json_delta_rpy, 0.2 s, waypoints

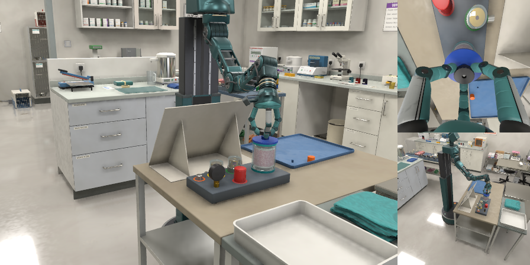R 662 -85 180, 0 0 -100, -90 44 0, 33, tips 0 -24 151, 21 12 151, -23 13 152. Base. Camera 1678 -804 508, -88 40 -26, 41 91 1

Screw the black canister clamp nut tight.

{"arm": {"position": {"x": 0.1, "y": 0.0, "z": -0.1}, "rotation": {"roll": 0.0, "pitch": 0.0, "yaw": -27.0}, "grip": 0.12, "thumb": {"thumb_x": 0.0, "thumb_y": 15.6, "thumb_z": -6.7}, "index": {"index_x": -20.5, "index_y": -11.7, "index_z": -10.9}, "middle": {"middle_x": 23.0, "middle_y": -13.0, "middle_z": -12.0}}}
